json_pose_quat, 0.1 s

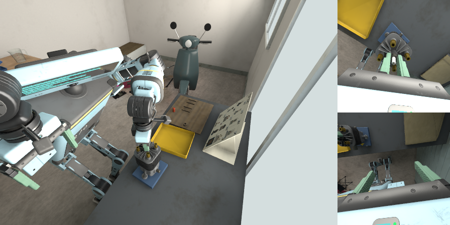R 336 -272 1125, 0 0 -100, 0 -100 0, 110. L 473 -46 960, 0 0 -100, 30 -95 0, 18. Base. Camera 677 -371 1484, -24 70 -67, 95 33 0
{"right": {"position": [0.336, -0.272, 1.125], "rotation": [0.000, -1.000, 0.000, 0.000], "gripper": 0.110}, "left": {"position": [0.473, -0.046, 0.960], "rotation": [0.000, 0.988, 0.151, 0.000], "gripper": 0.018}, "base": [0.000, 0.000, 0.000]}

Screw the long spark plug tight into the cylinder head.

{"left": {"position": [0.472, -0.046, 0.960], "rotation": [0.000, 0.990, 0.143, 0.000], "gripper": 0.028}}
